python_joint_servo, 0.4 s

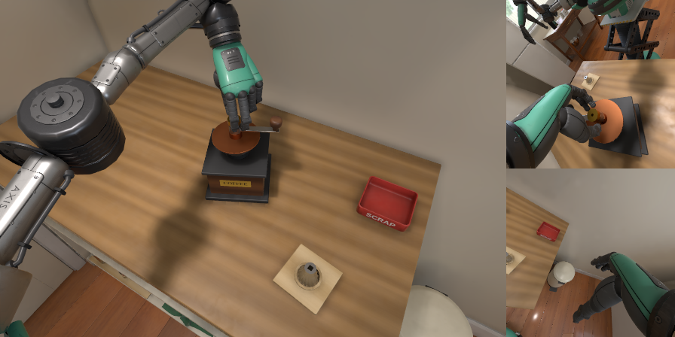R joints 105 57 -57 124 -101 104 -119, 441 -170 1130, 0 0 -100, 100 0 0, 96, tips 15 -12 123, 21 106 124, 4 106 125, -13 107 122, -28 104 102. L joints 111 35 -101 24 131 -116 -115, 568 368 1019, 0 0 -100, 40 92 0, 35, tips 15 -21 124, 24 -71 125, 6 -72 125, -10 -40 66, -21 -39 60. Torso joints 210. Base. Camera 270 3 1429, 43 46 -78, 70 -71 -3
right.servo_j([1.829, 0.987, -0.993, 2.164, -1.765, 1.814, -2.076])
right.gripper.move(0.096)
right.move_thumb(0.015, -0.012, 0.123)
right.move_index(0.021, 0.106, 0.124)
right.move_middle(0.004, 0.106, 0.125)
right.move_ring(-0.013, 0.107, 0.122)
right.move_little(-0.028, 0.104, 0.102)
left.servo_j([1.940, 0.614, -1.765, 0.426, 2.286, -2.019, -2.010])
left.gripper.move(0.035)
left.move_thumb(0.015, -0.021, 0.124)
left.move_index(0.024, -0.071, 0.125)
left.move_middle(0.006, -0.072, 0.125)
left.move_ring(-0.010, -0.040, 0.066)
left.move_little(-0.021, -0.039, 0.060)
torso.move(0.210)
base.move(0.000, 0.000, 0.000)

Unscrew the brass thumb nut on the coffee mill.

right.servo_j([1.829, 0.986, -0.994, 2.163, -1.765, 1.814, -2.075])
left.servo_j([1.940, 0.644, -1.758, 0.471, 2.291, -1.993, -1.972])
left.gripper.move(0.008)
left.move_thumb(0.015, -0.030, 0.124)
left.move_index(0.024, -0.063, 0.125)
left.move_middle(0.006, -0.064, 0.125)
